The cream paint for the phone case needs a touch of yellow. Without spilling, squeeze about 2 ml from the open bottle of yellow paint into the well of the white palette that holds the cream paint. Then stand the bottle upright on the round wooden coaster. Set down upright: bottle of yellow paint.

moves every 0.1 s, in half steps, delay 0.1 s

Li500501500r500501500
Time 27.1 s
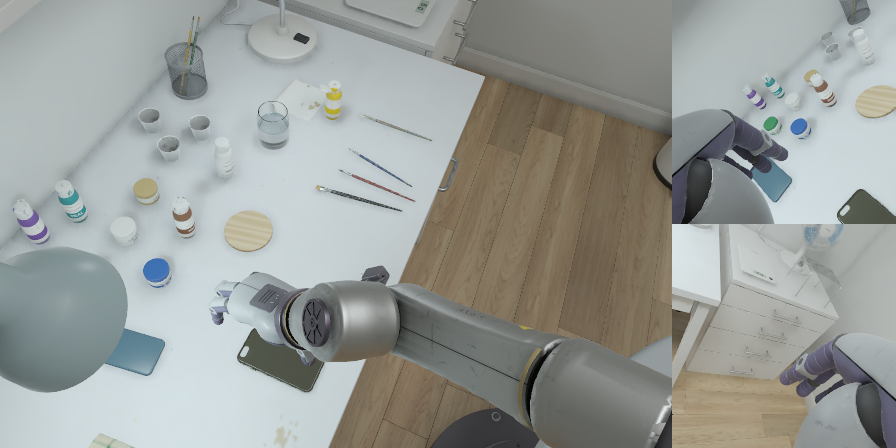C556 R713671458500600499446500584106t516488636i528615637m506616638r482616634 L490682325500600500579501439106t517512636i528385637m505384638r482384634

L501500506498506502500t500494501i499506501m500506500r501506500
L501500514493514507500t500489501i499511501m500512500r501512500
L503498525488524512500t500488501i499513500m500512500r501512500
L505498536483532513500t500489500i499511500m500512500r501512500
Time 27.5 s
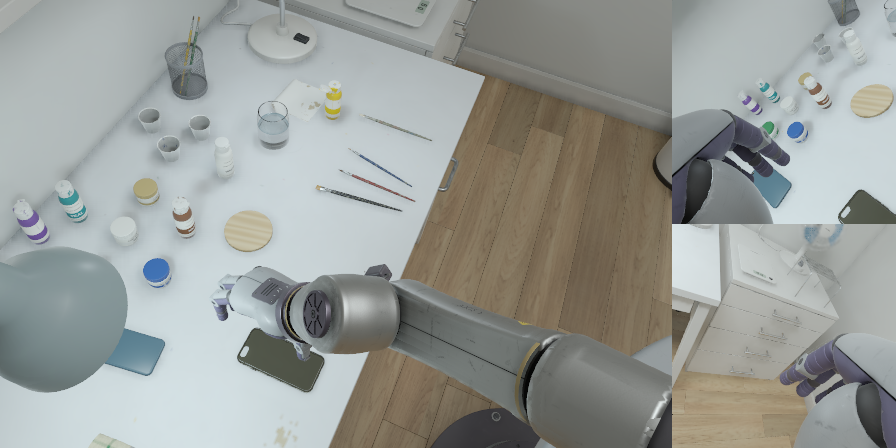C556 R713671458500600499446500584106t516488636i528615637m505616638r482616634 L490682327495600495573501431090t517502637i527396638m506395638r483395634

L506500546478542518500t500492501i500503500m500502500r500505500
L508500554473550523500t501471499i499514501m500509500r500504500
L513500559471554525500t500499500i500501500m500501500
L515502562471556525500t501481498i499513499m500508499
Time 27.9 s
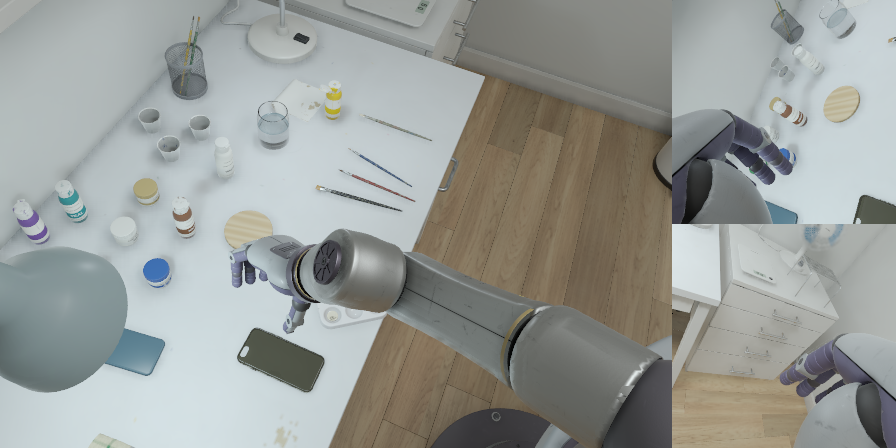C556 R713671458500600499446500584106t516488636i528615637m505616638r482616634 L491681338475595481544494411060t517482638i526407639m506403638r484401634

L515504560471558525500t499512499i500496499m500499500r500501500
L515506560471556525500t499510499i500496499
L515506560470554527500t499514500i501492500
L517506560470556527500
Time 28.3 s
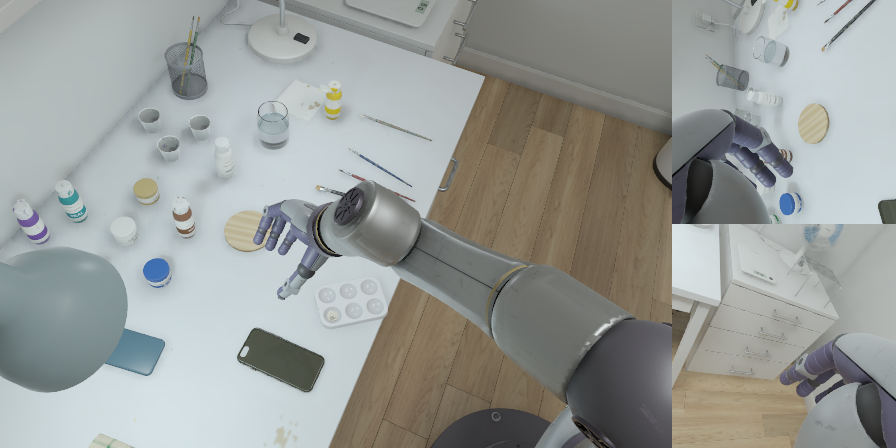C556 R713671458500600499446500584106t516488636i528615637m505616638r482616634 L493682351448582477506477403074t516493637i527403638m506402638r484402634

L517508558470556527500
L519508561472554527500
L519510561470554529500
L519510561470554529500
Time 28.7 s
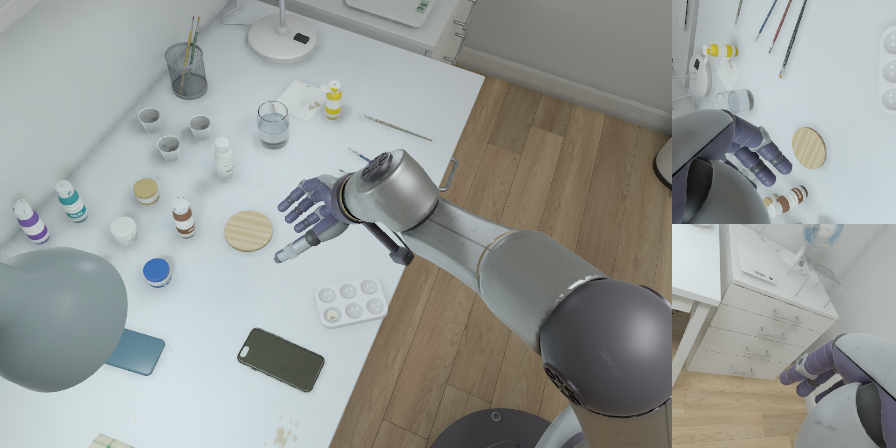C556 R713671458500600499446500584106t516488636i528615637m505616638r482616634 L496683365424564487475453415077t516495637i527402638m505402638r484402634

L519512561470554529500
L519512559470552529500
L519514559472552531500
L519514561472554531500
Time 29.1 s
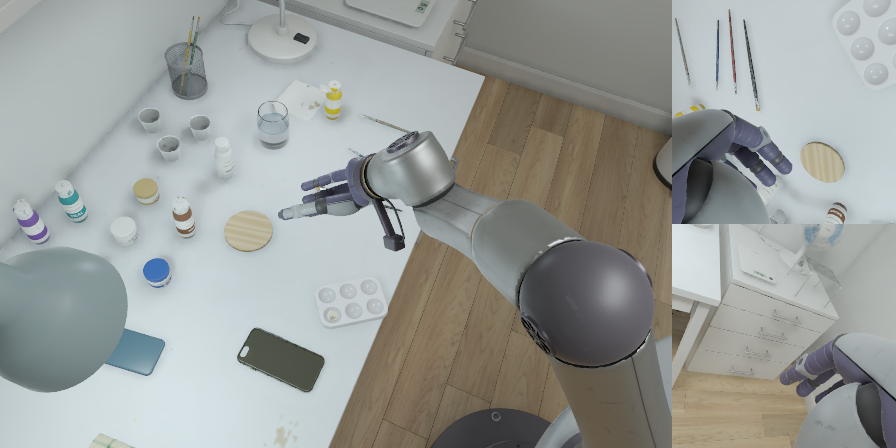C556 R713671458500600499446500584106t516488636i528615637m506616638r482616634 L499685379411544508460429442077t516495637i527402638m505402638r484402634

L519516563469554533500
L519514563469552533500
L517516562471550533500
L517518562471550535500
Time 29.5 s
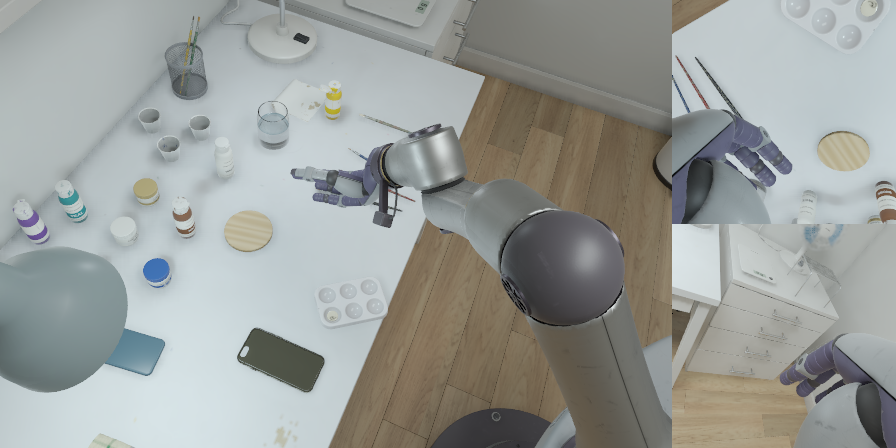C556 R713671458500600499446500584106t516488636i528615637m506616638r482616634 L503687394411527536464410477077t516495637i527402638m505402638r484402634

L516518564471550535500
L518518565471550535500
L516520564473550538500
L516522566472550540500
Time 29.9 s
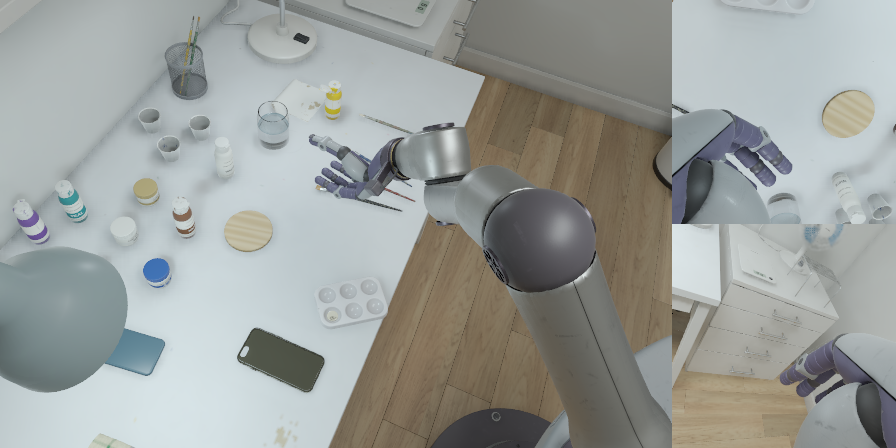C556 R713671458500600499446500584106t516488636i528615637m506616638r482616634 L508691409424515563488401508077t516495637i527402638m505402638r484402634

L514522566472548541500
L514522568472548541500
L512524567474546542500
L512526567473544544500
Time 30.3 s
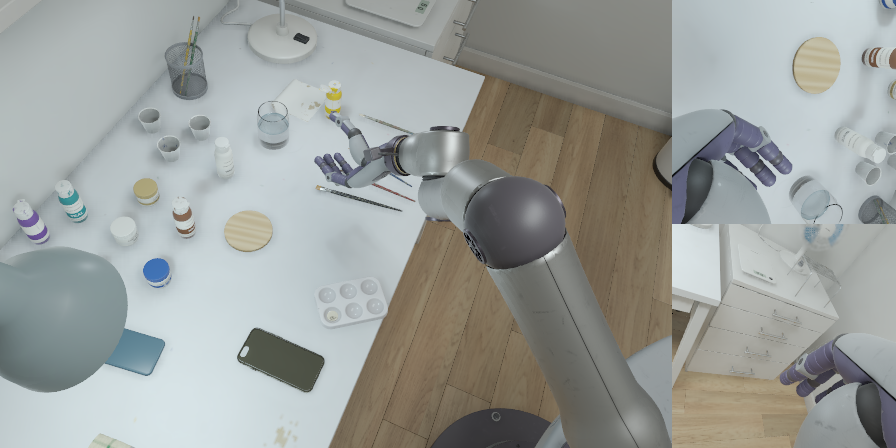C556 R713671458500600499446500584106t516488636i528615637m505616638r482616634 L511696425447510584525407527077t516495637i527402638m505402638r484402634

L512528565473544546500
L510528565475542548500
L508530565476540550500
L508530565476538550500
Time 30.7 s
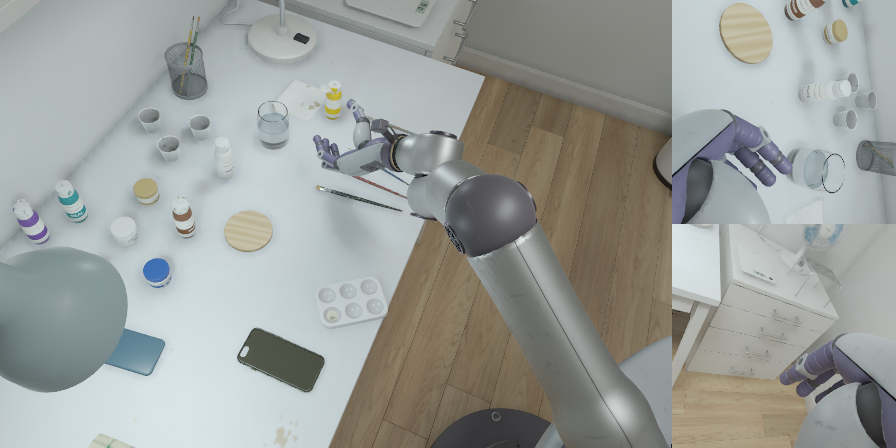C556 R713671458500600499446500584106t516488636i528615637m505616638r482616634 L515702440472514595565430530077t516495637i527402638m506402638r484402634

L505532562476536552500
L505534562477534555500
L504532556480530553500
L501528547483524548500
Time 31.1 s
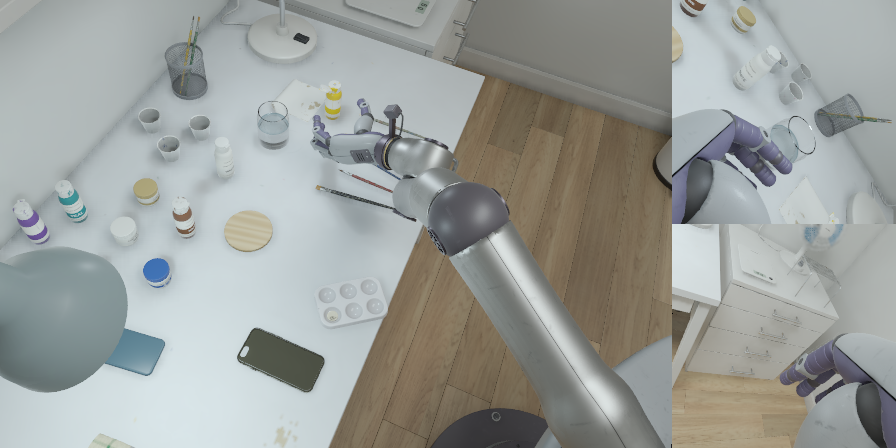C556 R713671458500600499446500584106t516488636i528615637m506616638r482616634 L517710454489524597592467519077t516495637i527402638m505402638r484402634

L497526536486518542500
L498522530489514535500
L500516522493510527500
L499514516496506520500
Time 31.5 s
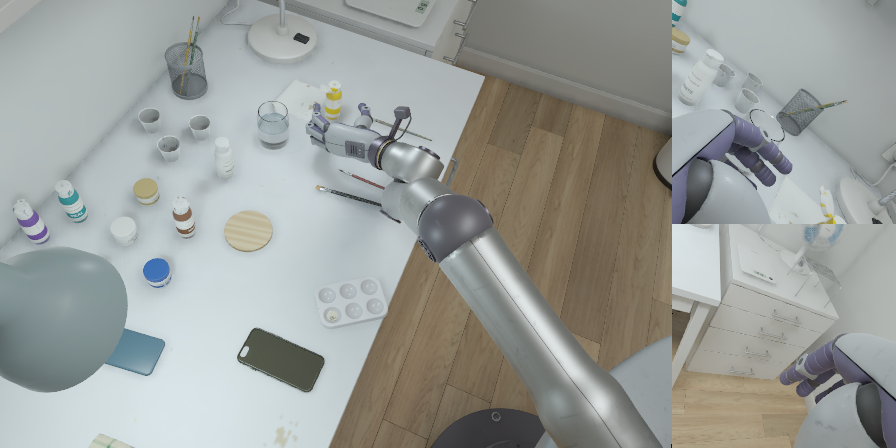C556 R713671458500600499446500584106t516488636i528615637m505616638r482616634 L516715460493530595599495509077t516495637i527402638m505402638r484402634

L498508510498504512500
hold
hold
L500502502m500501500
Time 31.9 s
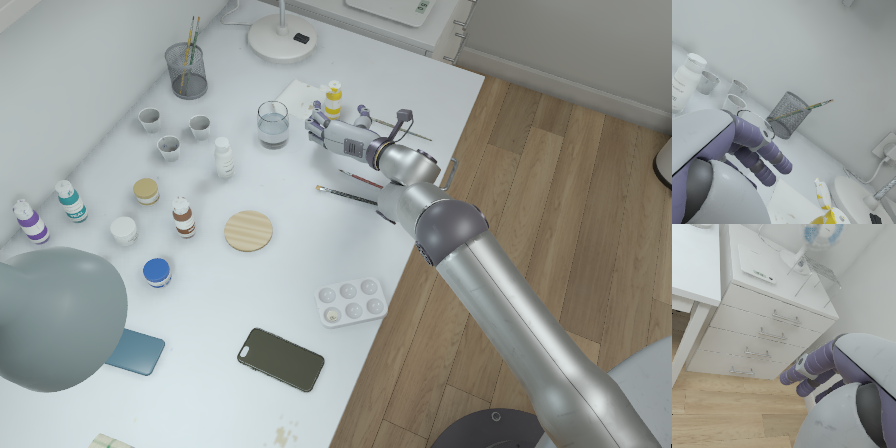C556 R713671458500600499446500584106t516488636i528615637m506616638r482616634 L516716462493531595600500508077t516495637i527402638m505402638r484402634

L497512516t500496500i500505500m500505500r500505500
L496526534
L495534548500504500500t500496500m500505500r500505500
L494536554500506500500t500496500i500505500m500505500r500505500
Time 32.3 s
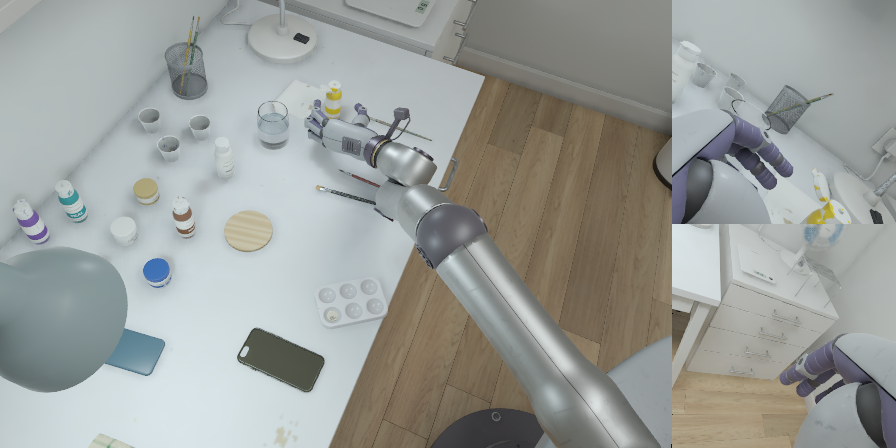C556 R713671458500600499446500584106t516488636i528615637m506616638r482616634 L515721468494531595600500506069t516492637i526406638m505407638r484406634

L495530550t500496500i500505500m500505500r500505500
L496520542500504500500t500496500i500505500m500505500r500505500
L496512532t500496500i500505500m500505500r500505500
L498506522t500496500i500505500m500505500r500505500
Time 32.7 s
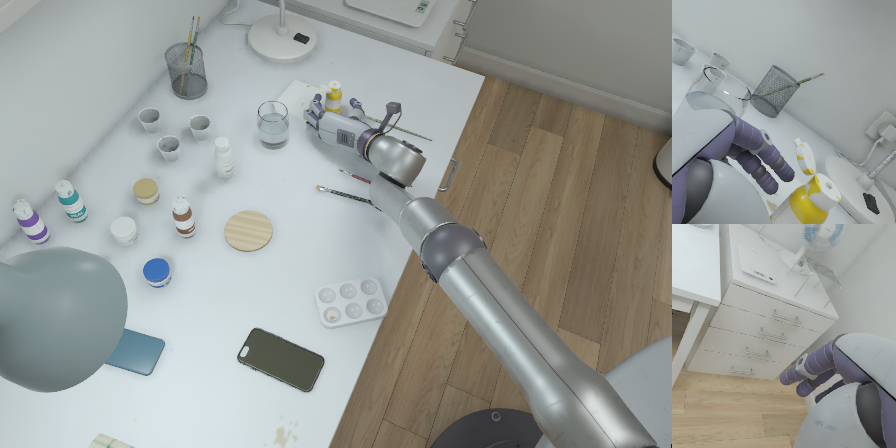C556 R713671458500600499446500584106t516488636i528615637m505616638r482616634 L514726478497531595600500503058t516487637i526412638m505413638r485412634

L502502511500500500500t500496500i500505500m500505500r500505500
Lt500496500i500505500m500505500r500505500
Lt500496500i499505500m500505500r500505500
Lt500495500i499505500m500506500r500505500
